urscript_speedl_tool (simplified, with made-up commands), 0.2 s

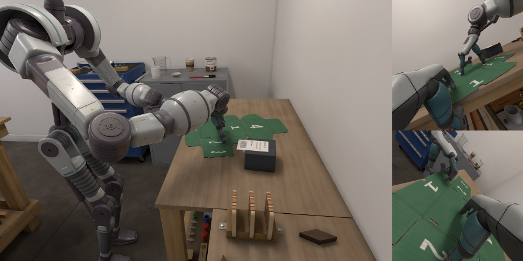R 93 542 1039, 24 97 1, -1 -1 100, 88, tips 22 -16 151, 22 129 152, 9 54 93. L -65 561 1185, 46 85 -25, -86 50 14, 32, tips 24 -22 137, 24 -94 138, 9 -55 93. Base. Camera 559, -3 45 89, 100 6 0

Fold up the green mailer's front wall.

right: speedl(in_tool([0.000, 0.000, 0.000, 0.00, 0.00, 0.00]), a=5)
right: rq_move(99)
right: set_thumb([0.000, 0.000, 0.000])
right: set_index([0.000, 0.000, 0.000])
right: set_middle([0.000, 0.000, 0.000])
left: speedl(in_tool([-0.001, -0.066, -0.019, -0.20, 0.00, 0.02]), a=5)
left: rq_move(187)
left: set_thumb([0.000, 0.000, 0.000])
left: set_index([0.000, 0.000, 0.000])
left: set_middle([0.000, 0.000, 0.000])
set_base([0.000, 0.000, 0.00])
